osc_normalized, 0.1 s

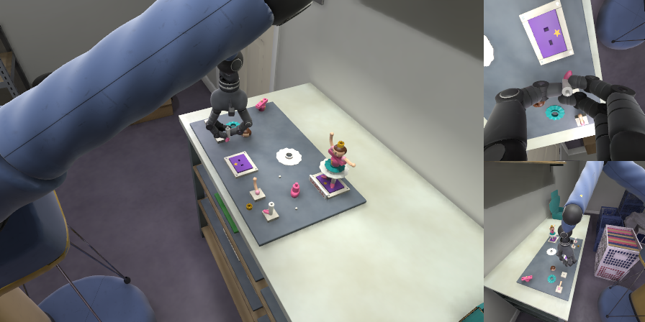R 705 -16 79, -2 1 -100, -85 52 2, 0, tips 0 -12 158, 15 15 162, -15 0 156. Camera 252 -729 764, 42 59 -69, 82 -57 1

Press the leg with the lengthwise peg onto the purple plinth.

[-0.013, -0.127, 0.000, 0.003, 0.006, -0.013, 1.00, 0.000, 0.006, -0.006, 0.000, -0.003, -0.006, 0.000, -0.012, -0.009]
